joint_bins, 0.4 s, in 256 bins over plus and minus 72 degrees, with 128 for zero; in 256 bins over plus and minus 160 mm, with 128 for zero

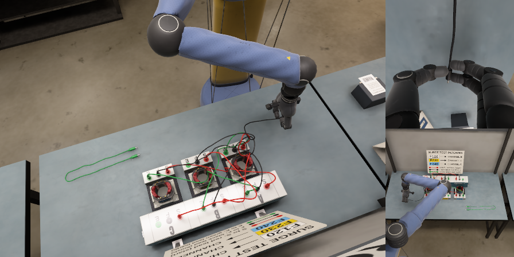R joints 80 25 -101 102 -71 -8 -15, 683 0 52, -4 12 -99, -100 1 4, 3, tips 0 -15 159, 15 9 160, -15 12 160. Torso joints 862. Base. Camera 1163 -424 992, -46 2 -89, 14 99 -5

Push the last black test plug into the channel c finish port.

126 150 141 141 143 136 165 0 128 128 128 128 127 128 128 128 128 129 128 128 128
